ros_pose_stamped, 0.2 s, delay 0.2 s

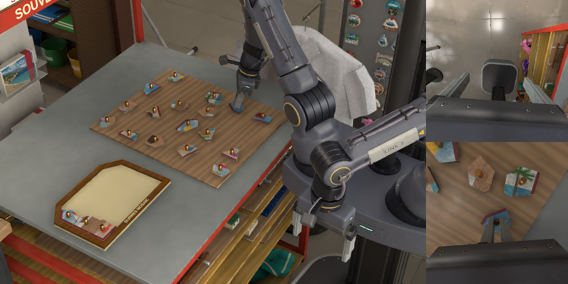R -85 -548 32, 16 -21 -96, -79 -62 0, 11. L 440 65 236, 0 0 -100, 0 -100 0, 110. Base. Camera 1308 476 1281, -60 -49 -63, -62 78 -1
right_pose: {position: {x: -0.0846, y: -0.5482, z: 0.0320}, orientation: {x: 0.892, y: -0.432, z: 0.119, w: 0.060}}
right_gripper: {position: 0.0107}
left_pose: {position: {x: 0.4403, y: 0.0655, z: 0.2361}, orientation: {x: -1.000, y: 0.000, z: 0.001, w: 0.001}}
left_gripper: {position: 0.1100}
base: {forward: 0.0000, left: 0.0000, turn_left: 0.000}

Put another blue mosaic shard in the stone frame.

right_pose: {position: {x: -0.0832, y: -0.5487, z: 0.0512}, orientation: {x: 0.892, y: -0.432, z: 0.119, w: 0.059}}
right_gripper: {position: 0.0005}
left_pose: {position: {x: 0.4402, y: 0.0654, z: 0.2361}, orientation: {x: -1.000, y: 0.000, z: 0.000, w: 0.000}}
